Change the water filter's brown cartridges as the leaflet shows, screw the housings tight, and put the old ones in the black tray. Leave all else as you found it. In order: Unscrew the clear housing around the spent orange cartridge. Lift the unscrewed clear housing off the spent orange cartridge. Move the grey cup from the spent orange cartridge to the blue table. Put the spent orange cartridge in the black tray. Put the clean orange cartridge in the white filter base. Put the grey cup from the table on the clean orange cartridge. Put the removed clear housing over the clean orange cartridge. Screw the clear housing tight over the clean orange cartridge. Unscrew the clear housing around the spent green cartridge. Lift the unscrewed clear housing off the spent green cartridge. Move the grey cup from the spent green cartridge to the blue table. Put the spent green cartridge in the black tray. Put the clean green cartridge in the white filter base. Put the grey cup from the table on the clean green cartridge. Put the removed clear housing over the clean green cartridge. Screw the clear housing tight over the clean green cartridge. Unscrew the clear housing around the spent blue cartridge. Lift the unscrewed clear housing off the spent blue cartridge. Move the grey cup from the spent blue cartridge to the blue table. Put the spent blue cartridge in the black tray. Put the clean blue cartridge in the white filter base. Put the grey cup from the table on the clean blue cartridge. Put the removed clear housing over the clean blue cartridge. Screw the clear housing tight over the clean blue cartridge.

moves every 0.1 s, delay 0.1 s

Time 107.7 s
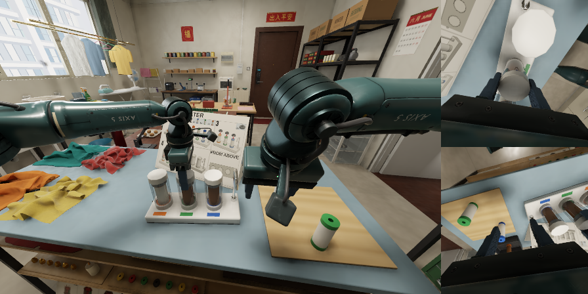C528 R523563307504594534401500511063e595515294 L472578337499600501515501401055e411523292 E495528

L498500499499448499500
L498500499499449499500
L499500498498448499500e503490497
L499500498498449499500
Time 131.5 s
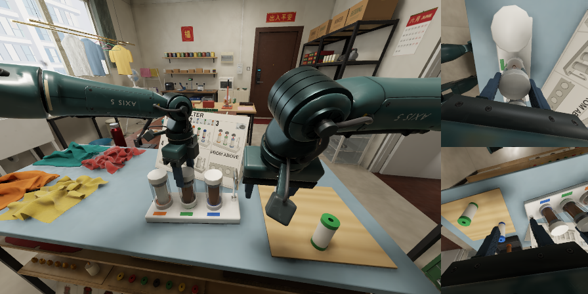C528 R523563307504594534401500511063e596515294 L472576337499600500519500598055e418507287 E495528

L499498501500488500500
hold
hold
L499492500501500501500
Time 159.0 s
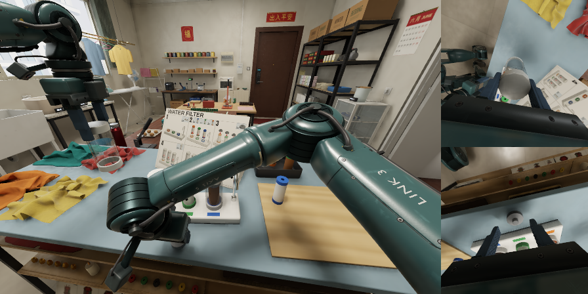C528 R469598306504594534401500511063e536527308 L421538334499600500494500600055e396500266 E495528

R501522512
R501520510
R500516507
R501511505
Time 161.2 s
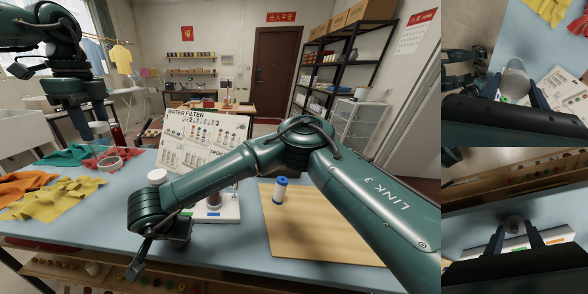C528 R470607312504594535401500511044e536533310 L421538334499600500494500600055e396500266 E495528

R501461505504500499500
R501455509504500499500
R501453514504500499500
R502456520504500499500
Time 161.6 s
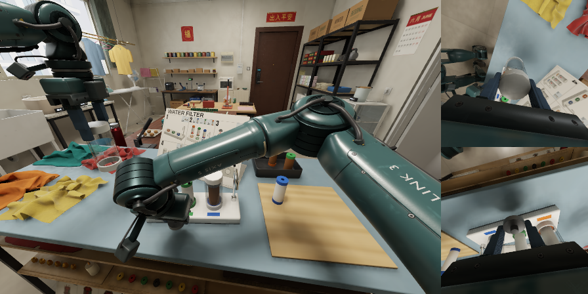C528 R470589315505592540401500511044e539524308 L421538334499600500494500600055e396500266 E495528

R503460526505500499500
R504470533505500500500
R504482536504500500500
R503493533503500500500
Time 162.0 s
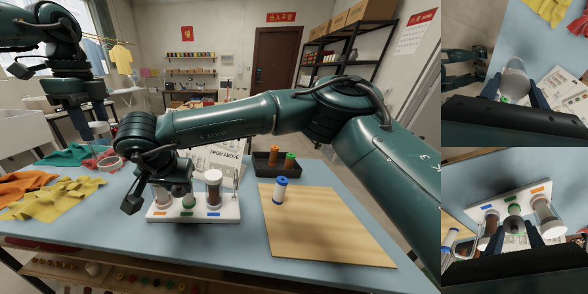C528 R471574327505589545401500511044e542517306 L421538334499600500494500600055e396500266 E495528

R502500526503500500500
R502504518
R501504511501500500500
R501502505501500500500
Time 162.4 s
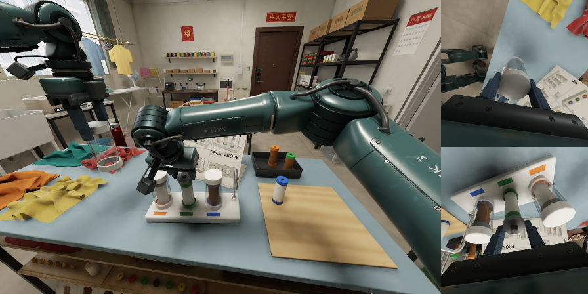C528 R472574337505588548401500511044e544518307 L421538334499600500494500600055e396500266 E495528

hold
hold
hold
R500503499
R500505499
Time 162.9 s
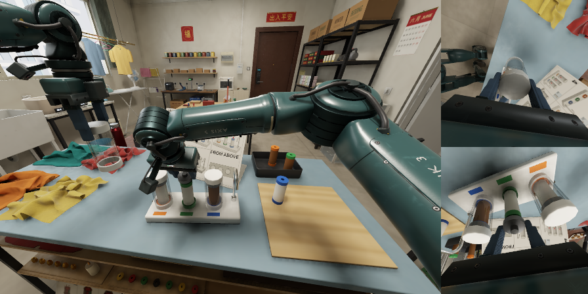C528 R473574338505587549401500511044e544518307 L421538334499600500494500600055e396500266 E495528

R500505499
R500504500
R500503502
R500501503
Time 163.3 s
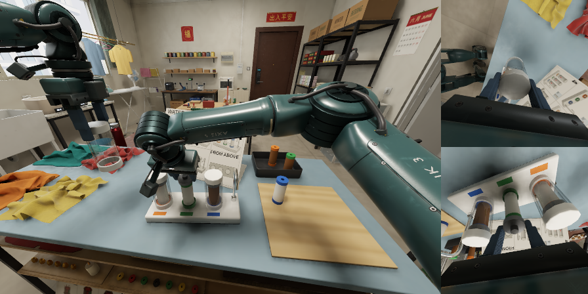C528 R473576338505587549401500511044e544519307 L421538334499600500494500600055e396500266 E495528

R500502503496500500500
R500503501492500501500
R500503500492500501500
R500503499493500501500
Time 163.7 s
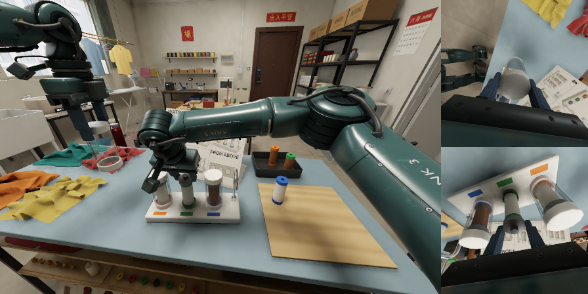C528 R473577339505590543401500511044e544521308 L421538334499600500494500600055e396500266 E495528

R500501499495500501500
R500500500
hold
hold
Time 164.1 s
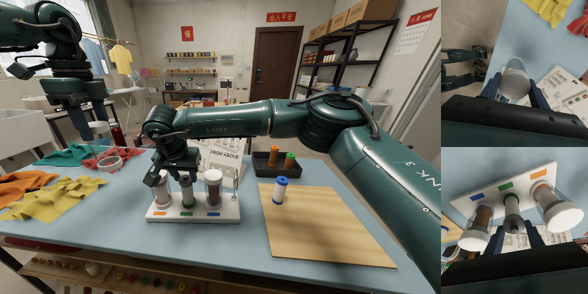C528 R473578339504593536401500511044e544522308 L421538334499600500494500600055e396500266 E495528

R500502500499500500500
R500504500498500500519
R500503500498500500500
hold
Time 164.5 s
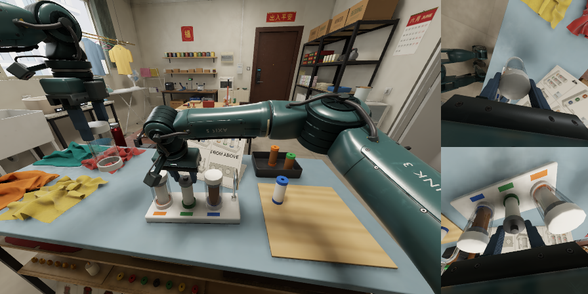C528 R473579339504594535401500511044e544523309 L421538334499600500494500600055e396500266 E495528

hold
hold
hold
hold
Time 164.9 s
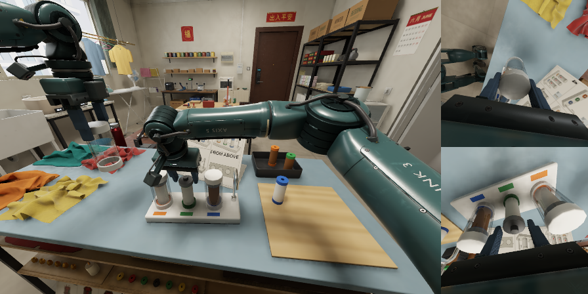C528 R473579339504594534401500511058e544523309 L421538334499600500494500600055e396500266 E495528

hold
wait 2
R500490495
R499479491 L502500500
R499472489 L511499500
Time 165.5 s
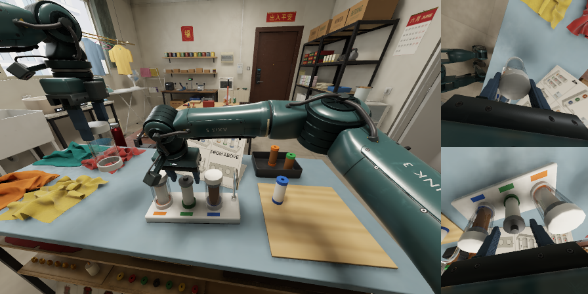C528 R473577338504594534401500511063e544522308 L421538334499600500494500600055e396500265 E495528

R500470488 L523499501
R509477486 L536499502
R519486483 L547499503
R531493478 L553499503
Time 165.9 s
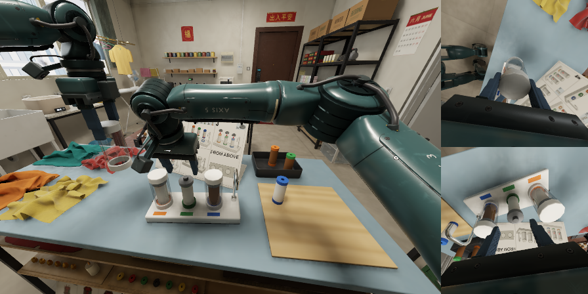C528 R474565332504594534401500511063e546516306 L430537335499600500494500600055e400499268 E495528

R539497472e539490496 L553499503
R542499470 L552499503
R544499470 L551501503e534494513
R545499473 L546507503e531497512
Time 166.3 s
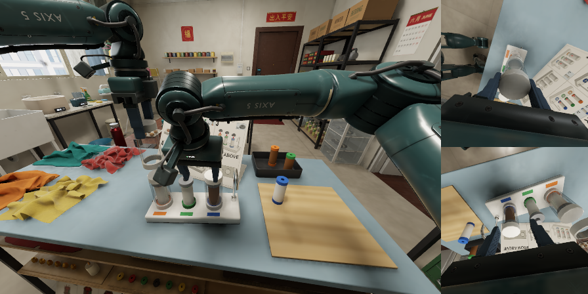C528 R489563321504594535401500511063e562512305 L454537336499600500494500600055e413496275 E495528

R547499476 L540513502e524501511
R549500480 L526519501e513504509
R550499484 L513523501500501499500e503505506
R551499489 L504519500
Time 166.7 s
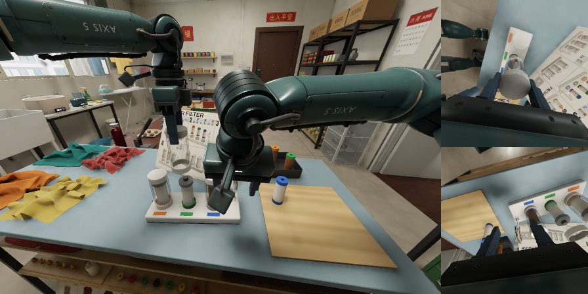C528 R510563310503594535401500511063e583513300 L471543337499600500494500600055e423496280 E495528

R552499492 L501513499
R551499493 L500507499
R547499494
R537500495e534515471
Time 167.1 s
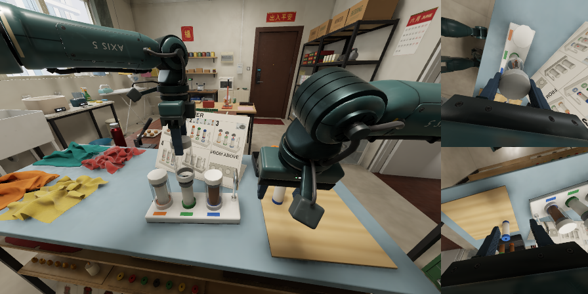C528 R532563306503594535401500511063e605519289 L472549337499600500495500600055e423497281 E495528

R524500497e521509479
R512499499
hold
hold
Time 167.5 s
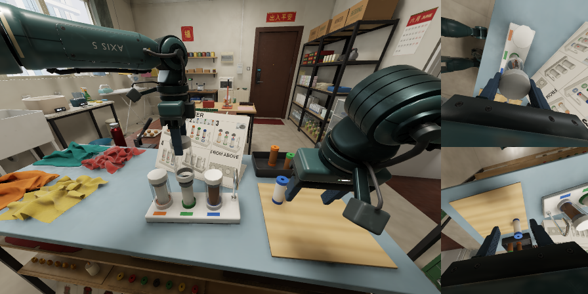C528 R544562304503594535401500511063e615524279 L472549337499600500495500600055e423497281 E495528

hold
L501501499
L501503498
L501507498
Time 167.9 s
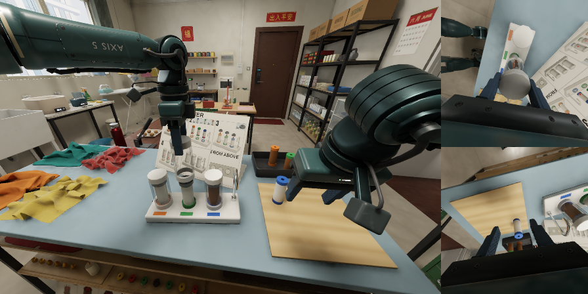C528 R544562305504594534401500511063e615524279 L472549337499600500495500600055e423497281 E495528

L500513499
L500522500
L499528500
L499530499
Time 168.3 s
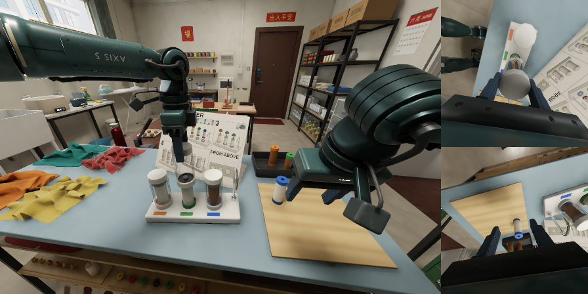C528 R544562305504594534401500511063e615524279 L472557337499600500495500600055e421500282 E495528

L500530499
L500525500
L500519500
L500512499
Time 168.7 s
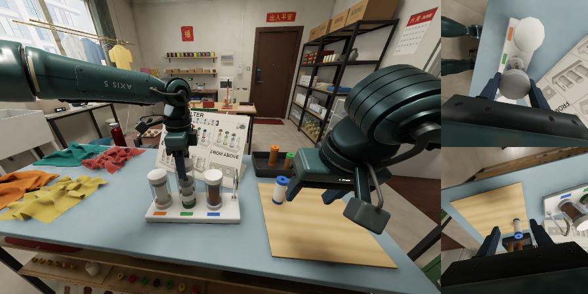C528 R544562305504594534401500511063e615524279 L472568337499600500495500600055e420503284 E495528

L500508499
L500504500
hold
L500500500
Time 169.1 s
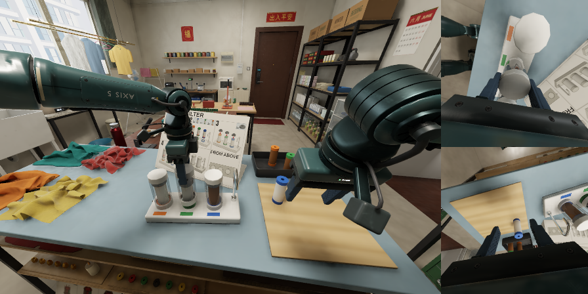C528 R544562305504594534401500511063e615524279 L472573337499600500495500600055e419504285 E495528

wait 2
L500502501
L500504501
L500504501
L500503500
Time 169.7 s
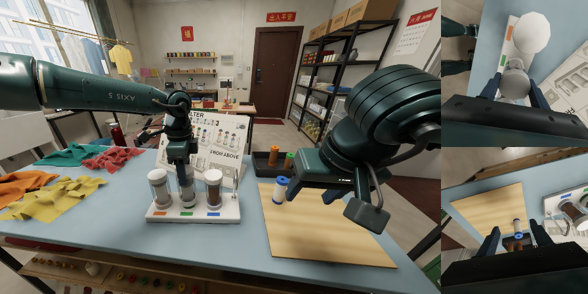C528 R544562305504594534401500511063e615524279 L472574337499600500495500600055e419504285 E495528

L500502500
L500502500
hold
hold
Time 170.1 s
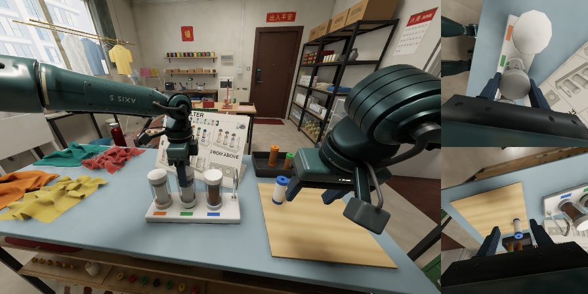C528 R544562305504594534401500511063e615524279 L472575337499600500495500600055e419505286 E495528

hold
L500501500
L500502500500502500500
L500502500500512500500
L500501500500524500500
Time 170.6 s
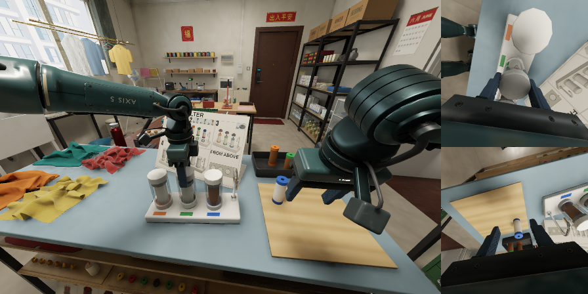C528 R544562305504594534401500511063e615524279 L472575337499600500499500600055e419505286 E495528

L500501500500538500500
L500501499500548500500
L500501499500551499500
L500501499500552499500e494508503
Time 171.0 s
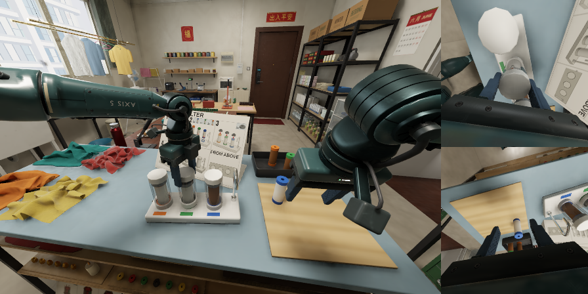C528 R544562305504594534401500511063e615524279 L472576337499600500556501583055e417509287 E495528

L500501500500553499500
L500501500500552499500
L500501500500551499500
L500501500500552499500
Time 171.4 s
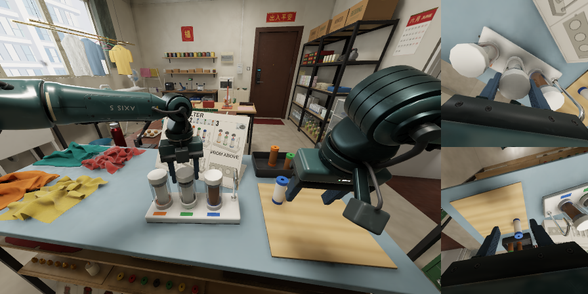C528 R544563305504594534401500511063e615524279 L472576337499600500598501518055e415513289 E495528

L500500500500553499500
L500500500500552499500
L500500500500551499500
L500500500500552499500e497507502
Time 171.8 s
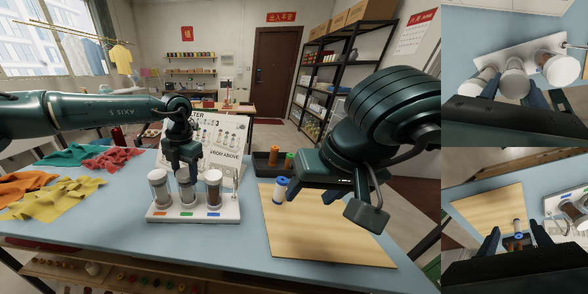C528 R544563305504594534401500511063e615524279 L471576337498600500581501442055e413518291 E495528

L500500500500552499500
L500500500500553499500
L500500500500551499500
L500500500500552499500
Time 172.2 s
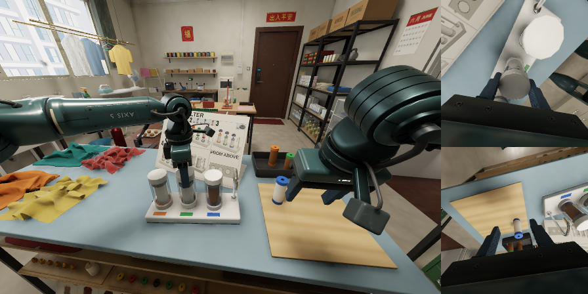C528 R544563305504594534401500511063e615524279 L471576337499600500506500400055e411523292 E495528

L500500500500553499500
L500500500500551499500e499504501
L500500500500551499500
L500500500500552499500
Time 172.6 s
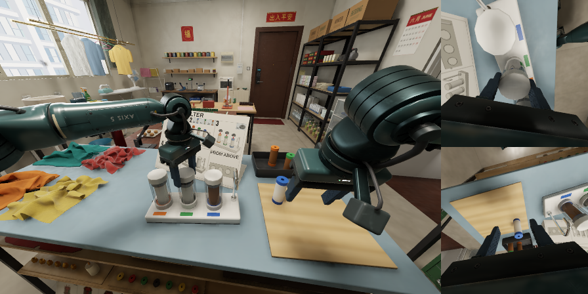C528 R544563305504594534401500511063e615524279 L471576337499600500441499419055e411525293 E495528

R500500500 L500500500500553499500
L500500500500550499500
L500500500500539499500
L500500500500525499500
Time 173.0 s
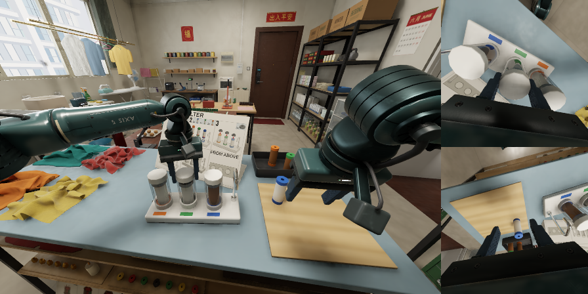C528 R544563305504594534401500511063e615524279 L471576337499600500401499483055e410528293 E495528

L500500500500513499500
hold
hold
L500500500500500500514
